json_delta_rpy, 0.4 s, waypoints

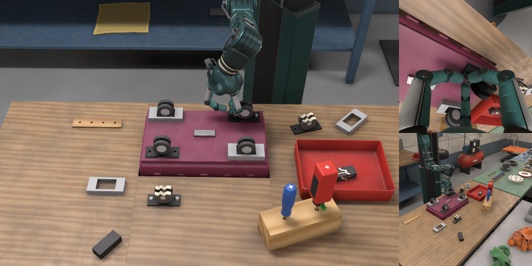R 309 244 82, -11 9 -99, -78 60 14, 11, tips 0 -13 135, 12 7 136, -12 7 136. Base. Camera 1012 1067 1096, -41 -57 -72, -80 59 -1

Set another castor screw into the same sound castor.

{"arm": {"position": {"x": -1.0, "y": -1.3, "z": -10.1}, "rotation": {"roll": 0.0, "pitch": -0.1, "yaw": 0.1}, "grip": 0.06, "thumb": {"thumb_x": 0.0, "thumb_y": 0.0, "thumb_z": -0.1}, "index": {"index_x": -0.9, "index_y": -0.9, "index_z": -0.7}, "middle": {"middle_x": 1.3, "middle_y": -0.1, "middle_z": -0.7}}}
